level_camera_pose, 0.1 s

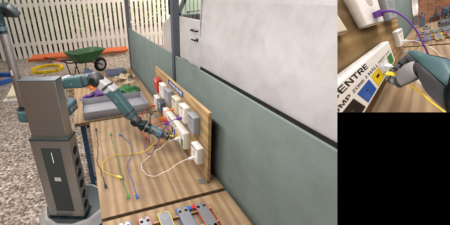R -27 839 1532, 77 55 33, 38 2 -92, 4, tips 18 34 124, 16 60 125, 7 45 63. Base. Camera 964, -2 40 92, 100 4 0
R493710633577555533538502408004t500500500i500500500m500500500 B500500500

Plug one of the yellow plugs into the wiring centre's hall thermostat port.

R493710633577555533538502408000t502509497i501492497
